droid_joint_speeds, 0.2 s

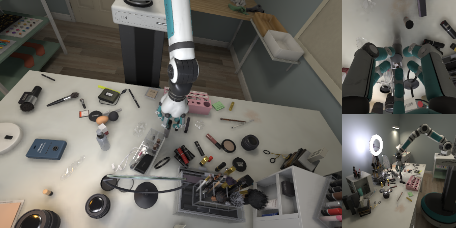R joints -21 48 89 0 43 13, 615 219 138, 0 0 -100, 99 14 0, 35, tips 0 -26 147, 24 -8 147, 15 21 147, -15 21 147, -25 -8 147. Torso joints 720. Base. Camera 973 160 661, -60 9 -80, -4 99 14

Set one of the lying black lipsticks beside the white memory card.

[-0.17, 0.10, -0.38, -0.16, 0.29, 0.02, 0.75, 0.000, -0.015, 0.000, 0.013, -0.008, 0.000, 0.009, 0.009, -0.002, -0.013, 0.011, 0.000, -0.010, -0.004, 0.000, -0.001, 0.000, 0.000, 0.00]
